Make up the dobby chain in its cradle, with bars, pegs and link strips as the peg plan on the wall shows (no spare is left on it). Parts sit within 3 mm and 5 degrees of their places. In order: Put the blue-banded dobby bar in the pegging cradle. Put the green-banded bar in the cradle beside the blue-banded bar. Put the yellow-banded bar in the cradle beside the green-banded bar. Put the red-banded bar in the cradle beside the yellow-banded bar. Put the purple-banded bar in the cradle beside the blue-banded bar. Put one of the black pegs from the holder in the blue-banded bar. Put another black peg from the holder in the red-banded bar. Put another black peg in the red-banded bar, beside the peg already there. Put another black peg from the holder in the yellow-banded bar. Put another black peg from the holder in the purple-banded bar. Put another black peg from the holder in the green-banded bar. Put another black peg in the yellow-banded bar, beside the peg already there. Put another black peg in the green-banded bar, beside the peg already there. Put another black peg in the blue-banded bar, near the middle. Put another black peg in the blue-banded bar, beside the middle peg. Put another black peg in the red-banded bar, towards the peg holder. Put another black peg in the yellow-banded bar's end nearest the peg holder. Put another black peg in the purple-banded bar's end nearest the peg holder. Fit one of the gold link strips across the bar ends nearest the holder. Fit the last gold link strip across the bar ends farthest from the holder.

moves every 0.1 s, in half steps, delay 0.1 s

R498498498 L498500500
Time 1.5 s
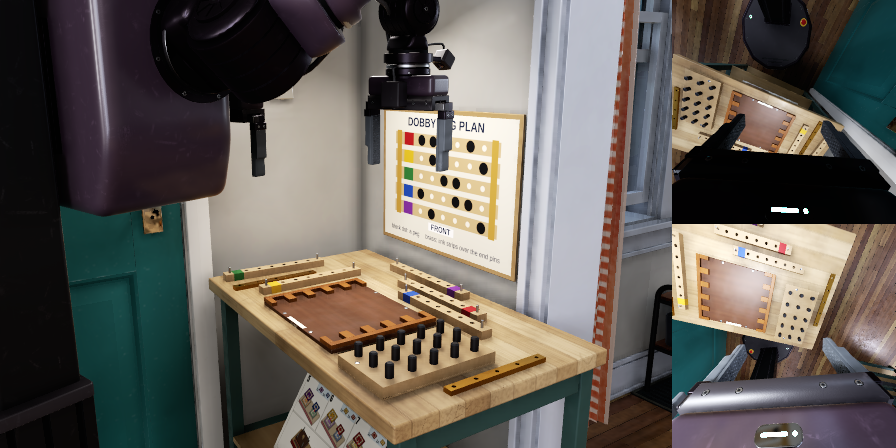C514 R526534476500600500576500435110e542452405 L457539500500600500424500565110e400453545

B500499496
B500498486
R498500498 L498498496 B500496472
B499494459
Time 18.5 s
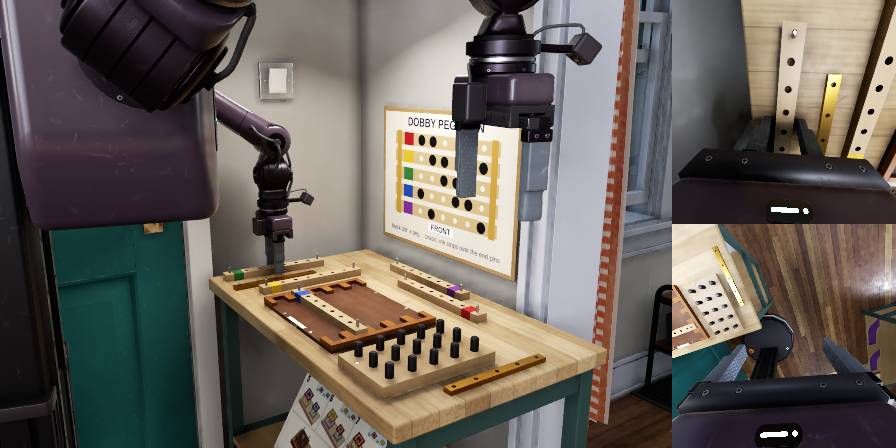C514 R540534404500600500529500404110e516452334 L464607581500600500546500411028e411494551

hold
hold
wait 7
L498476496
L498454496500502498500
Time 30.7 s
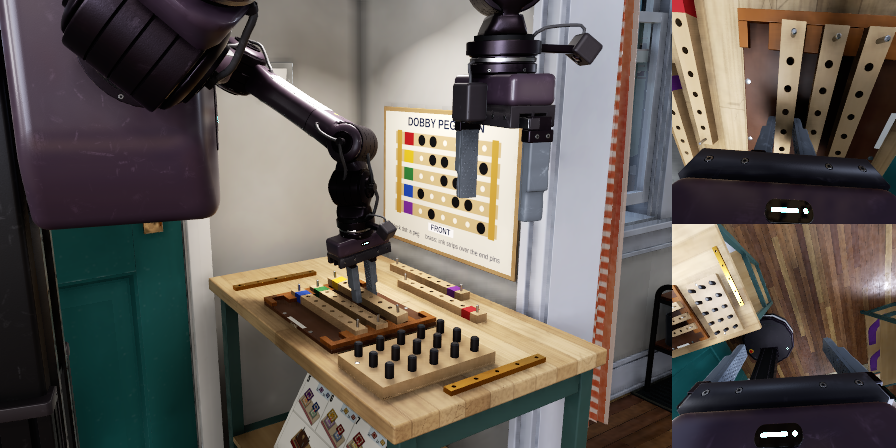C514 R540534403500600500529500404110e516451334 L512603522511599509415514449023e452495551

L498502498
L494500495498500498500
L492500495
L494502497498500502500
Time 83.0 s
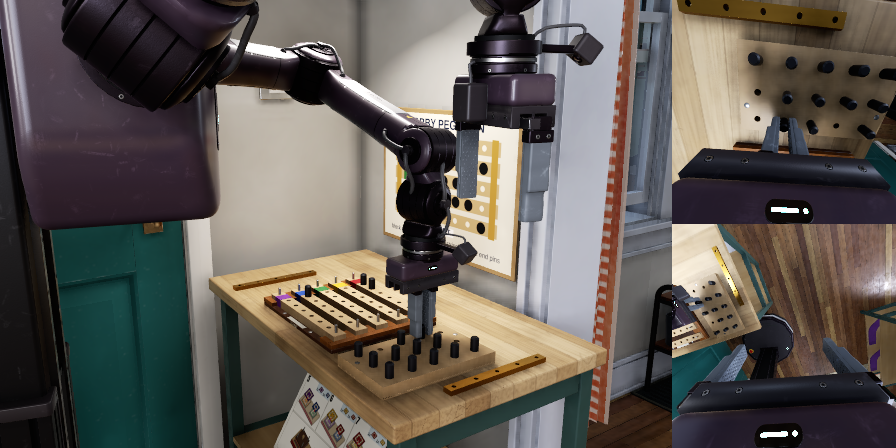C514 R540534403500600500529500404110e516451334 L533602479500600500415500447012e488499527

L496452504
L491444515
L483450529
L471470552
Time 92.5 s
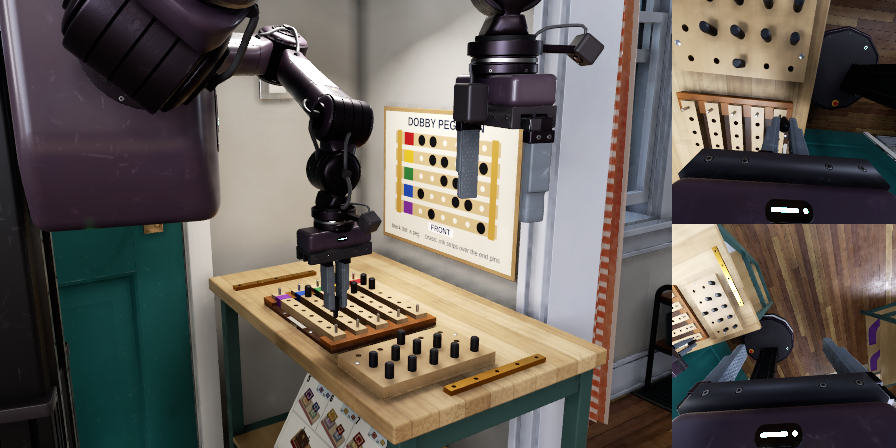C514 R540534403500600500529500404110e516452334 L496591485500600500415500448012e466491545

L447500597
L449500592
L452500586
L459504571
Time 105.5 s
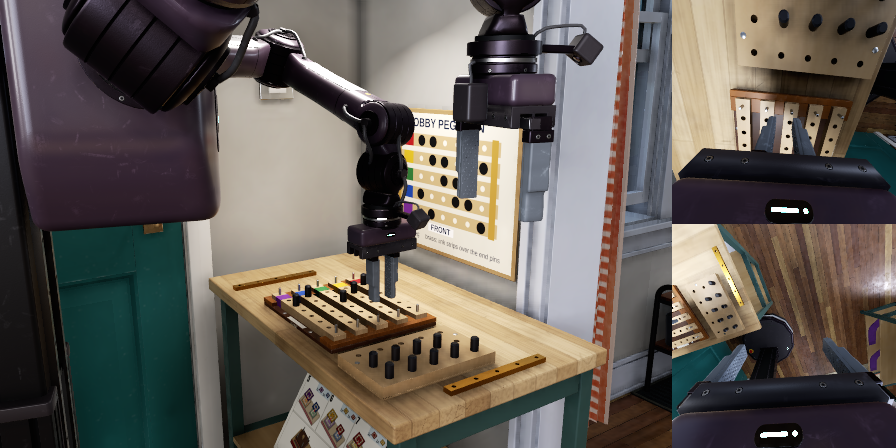C514 R540534403500600500529500404110e516452334 L522594492500600500415501448023e475493539

L560498415
L555504423
L548514434498500500500
L535514451
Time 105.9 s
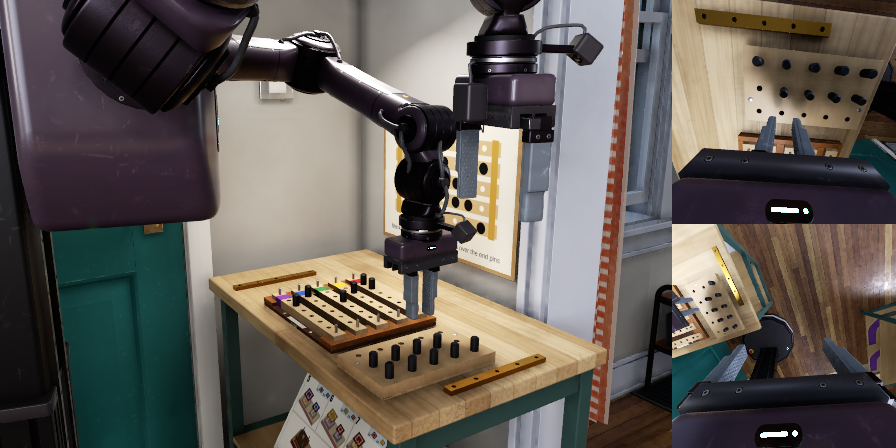C514 R540534403500600500529500404110e516452334 L535595474500600500415500447023e490496525

L521506470
L509500485
hold
hold
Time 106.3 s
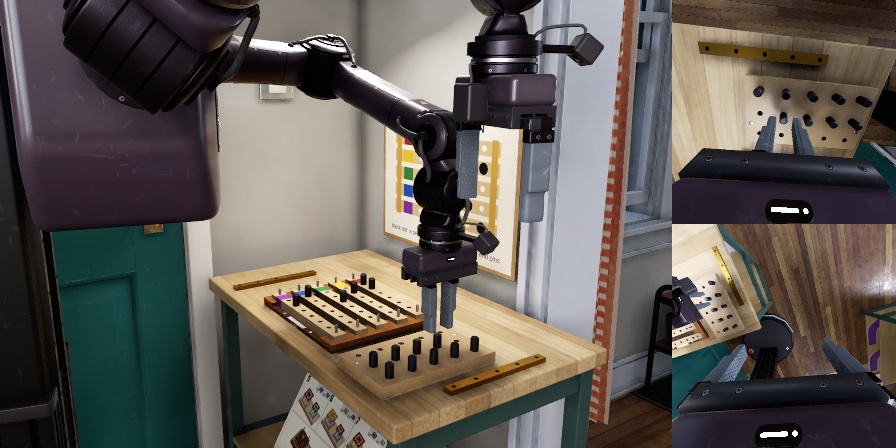C514 R540534403500600500529500404110e516452334 L538596470500600500415500447023e493497521

hold
hold
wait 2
L498498504
hold
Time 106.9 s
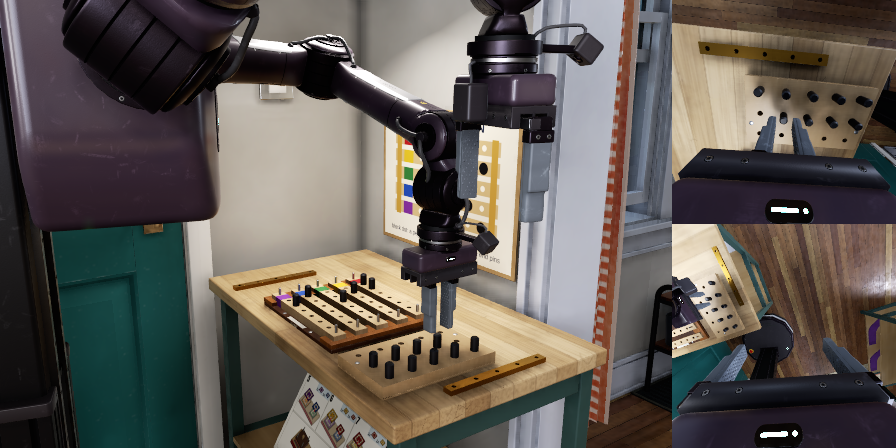C514 R540534403500600500529500404110e516452334 L538596470500600500415500448023e493497521

hold
hold
L498516500
L498530500
L496528502
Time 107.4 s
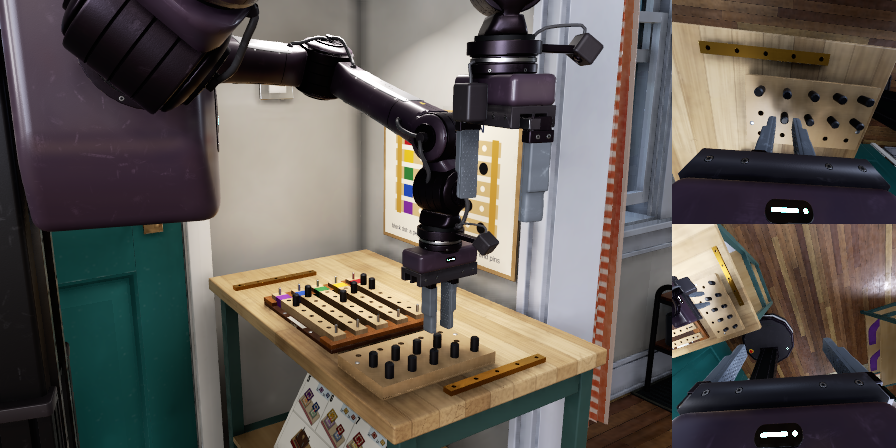C514 R540534403500600500529500404110e516452334 L538599470500600500415500448023e493499520

L498520502
L496510500
hold
L498498500
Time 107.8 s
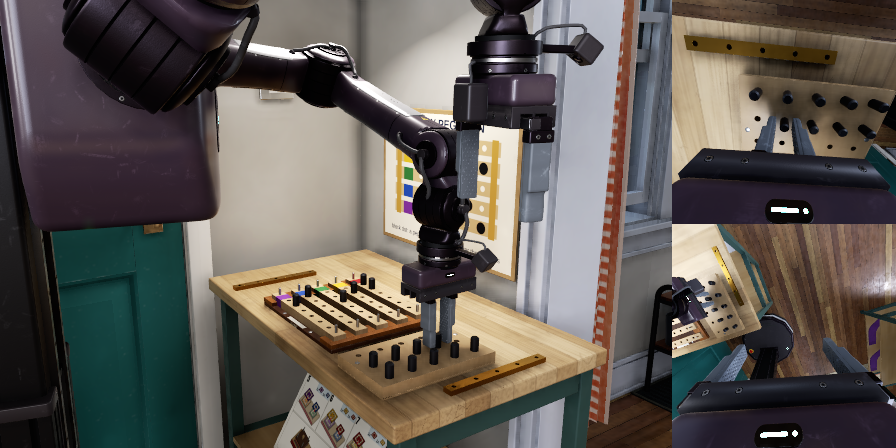C514 R540534403500600500529500404110e516452334 L538602470500600500415500448023e493500520

L498498500500500500484
hold
hold
hold
hold
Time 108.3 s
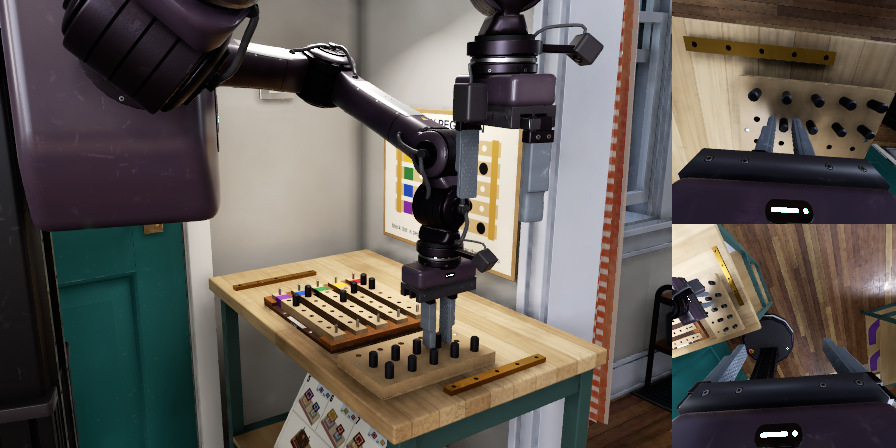C514 R540534403500600500529500404110e516452334 L538602470500600500415500448012e493500520

hold
L498500502
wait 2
L498478502
L498458504
L493446509
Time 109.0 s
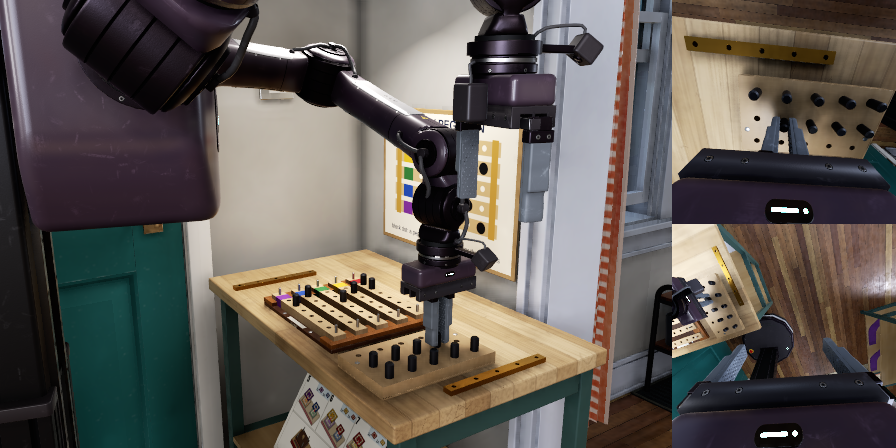C514 R541534403500600500529500404110e516452334 L538599470500600500415500448012e493498521

L486446521
L476466540
L468488559
L461498577
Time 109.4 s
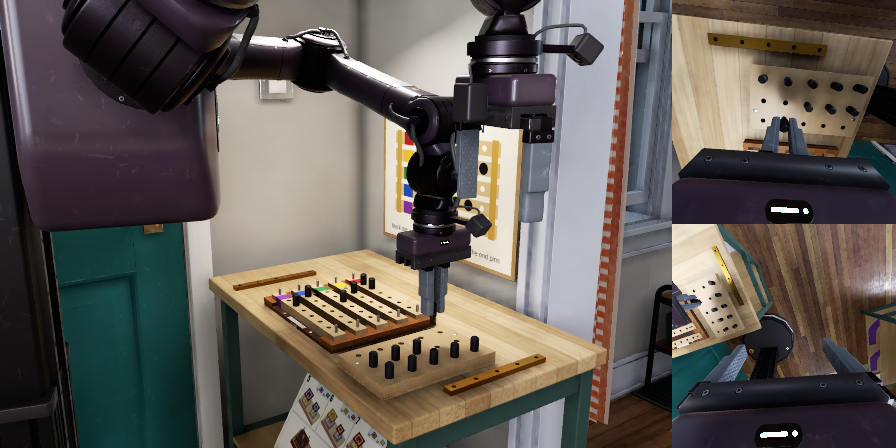C514 R540534403500600500529500404110e516452334 L535591477500600500415500448012e487494529

L456500586e442486557
L451500590
L451498590
L453500590
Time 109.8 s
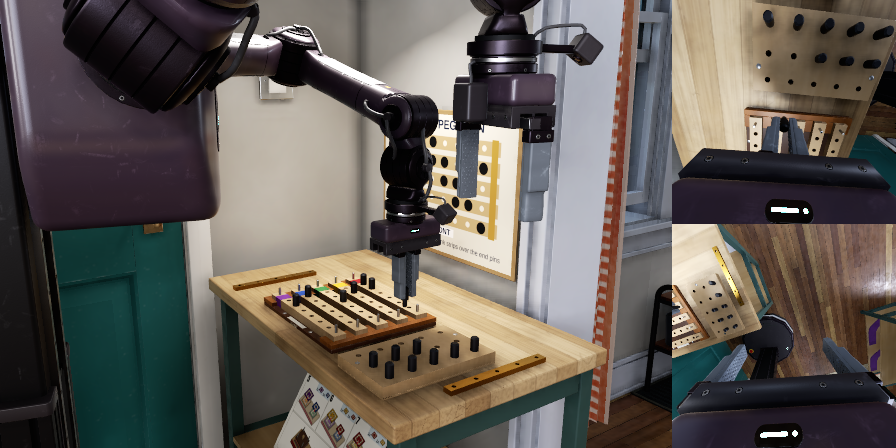C514 R540534403500600500529500404110e516452334 L525591496500600499415500448012e471491542

L454500588
L456498582
L461500575
L468508559
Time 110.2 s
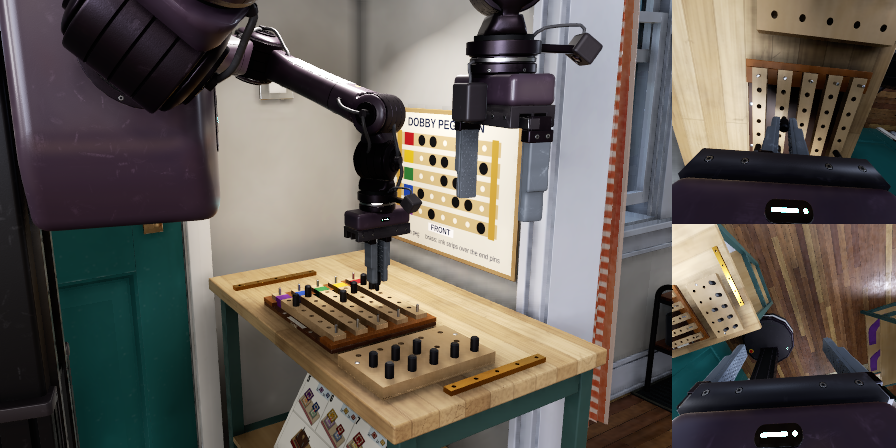C514 R540534403500600500529500404110e516452334 L515591515500600499415500448012e455491550

L476516542
L486524523
L495528510
L498516502
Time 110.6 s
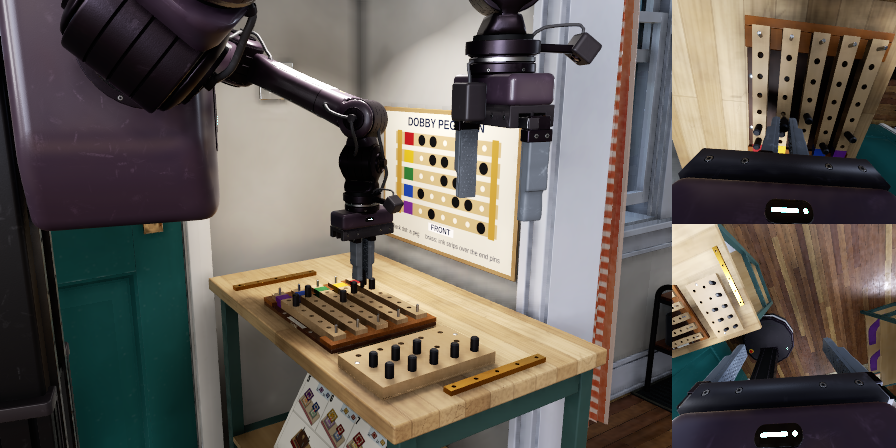C514 R540534403500600500529500404110e516452334 L511595523500600499415500448012e451492551

L498504498
hold
hold
hold
